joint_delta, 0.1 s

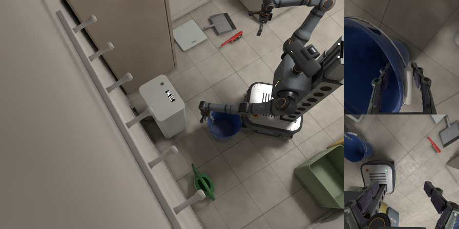R joints 25 147 121 150 -88 17, 307 -303 799, 0 0 -100, 0 -100 0, 106. L joints 38 -2 35 -10 -90 82, 515 231 222, -28 15 -95, 94 -17 -31, 50. Torso joints 251. Camera 506 871 2213, 16 -29 -94, -97 -24 -9

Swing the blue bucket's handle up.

R500500500500500500500 L466499599498437489500
